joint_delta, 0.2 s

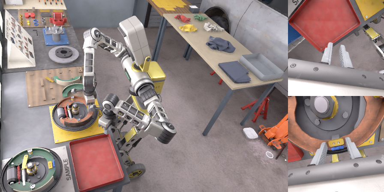R joints 127 -2 -124 99 -51 56 76, 362 43 102, -1 0 -100, 2 -100 0, 49. L joints 147 76 -121 117 -68 106 -9, 329 342 234, 0 0 -100, -76 -65 0, 19. Torso joints 364. Base. Camera 572 998 1165, -38 -62 -68, -91 36 18

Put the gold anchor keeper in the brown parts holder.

R495499496502495493500500 B500500500
